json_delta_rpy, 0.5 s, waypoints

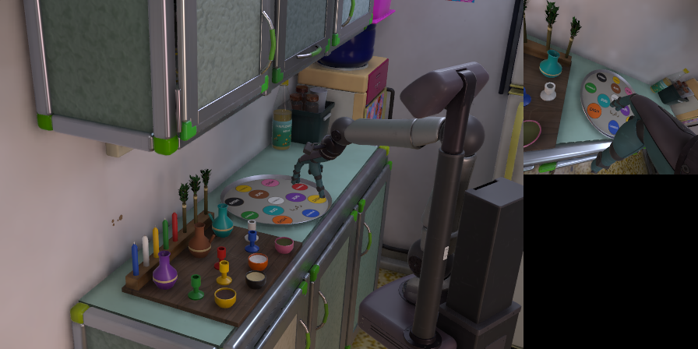R 476 60 158, 0 0 -100, 100 0 0, 96, tips 15 -12 123, 24 105 124, 6 106 125, -10 40 66, -22 39 60. Base. Camera -818 1224 976, 72 -55 -41, -60 -80 3

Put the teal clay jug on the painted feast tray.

{"arm": {"position": {"x": 1.6, "y": -0.5, "z": -1.6}, "rotation": {"roll": 0.0, "pitch": 0.1, "yaw": 0.0}, "thumb": {"thumb_x": -0.1, "thumb_y": 0.3, "thumb_z": 0.1}, "index": {"index_x": 0.1, "index_y": 0.1, "index_z": 0.0}, "middle": {"middle_x": -0.6, "middle_y": 0.0, "middle_z": 0.0}, "ring": {"ring_x": 0.0, "ring_y": 0.1, "ring_z": -0.1}, "little": {"little_x": 0.0, "little_y": 0.1, "little_z": -0.1}}, "base": {"forward": 45.5, "left": -10.4, "turn_left": 0.0}}
